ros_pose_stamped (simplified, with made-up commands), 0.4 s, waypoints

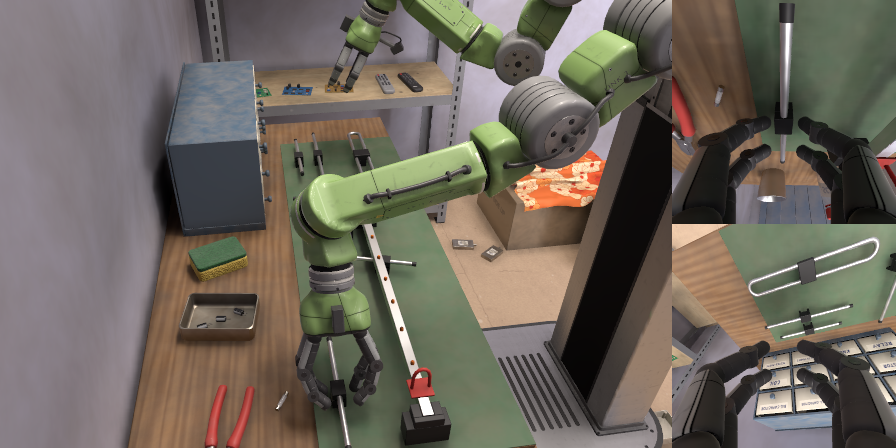R 479 -379 200, 41 -12 -91, 27 96 0, 29, tips 18 -23 146, 18 22 146, -18 23 146, -18 -23 146. L 591 356 46, 0 42 -91, -100 0 0, 29, tips 18 23 147, 18 -22 147, -18 -22 147, -18 23 146. Base. Camera 660 844 683, -11 -80 -58, -99 14 -1
right_pose: {position: {x: 0.4790, y: -0.3786, z: 0.1995}, orientation: {x: 0.136, y: 0.967, z: -0.030, w: 0.215}}
right_gripper: {position: 0.0292}
right_thumb: {thumb_x: 0.0184, thumb_y: -0.0228, thumb_z: 0.1464}
right_index: {index_x: 0.0184, index_y: 0.0225, index_z: 0.1464}
right_middle: {middle_x: -0.0184, middle_y: 0.0226, middle_z: 0.1465}
right_ring: {ring_x: -0.0184, ring_y: -0.0225, ring_z: 0.1465}
left_pose: {position: {x: 0.5907, y: 0.3558, z: 0.0458}, orientation: {x: -0.691, y: 0.690, z: 0.154, w: 0.152}}
left_gripper: {position: 0.0292}
left_thumb: {thumb_x: 0.0184, thumb_y: 0.0228, thumb_z: 0.1468}
left_index: {index_x: 0.0184, index_y: -0.0225, index_z: 0.1465}
left_middle: {middle_x: -0.0184, middle_y: -0.0225, middle_z: 0.1465}
left_ring: {ring_x: -0.0184, ring_y: 0.0230, ring_z: 0.1464}
base: {forward: 0.0000, left: 0.0000, turn_left: 0.000}

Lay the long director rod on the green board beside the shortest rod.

right_pose: {position: {x: 0.4792, y: -0.3786, z: 0.1995}, orientation: {x: 0.136, y: 0.967, z: -0.030, w: 0.215}}
right_gripper: {position: 0.0301}
right_thumb: {thumb_x: 0.0184, thumb_y: -0.0233, thumb_z: 0.1471}
right_index: {index_x: 0.0184, index_y: 0.0233, index_z: 0.1470}
right_middle: {middle_x: -0.0184, middle_y: 0.0233, middle_z: 0.1470}
right_ring: {ring_x: -0.0184, ring_y: -0.0233, ring_z: 0.1470}
left_pose: {position: {x: 0.5907, y: 0.3558, z: 0.0463}, orientation: {x: -0.691, y: 0.690, z: 0.154, w: 0.151}}
left_gripper: {position: 0.0157}
left_thumb: {thumb_x: 0.0184, thumb_y: 0.0151, thumb_z: 0.1468}
left_index: {index_x: 0.0184, index_y: -0.0153, index_z: 0.1465}
left_middle: {middle_x: -0.0184, middle_y: -0.0153, middle_z: 0.1465}
left_ring: {ring_x: -0.0184, ring_y: 0.0163, ring_z: 0.1465}
base: {forward: 0.0000, left: 0.0002, turn_left: 0.000}
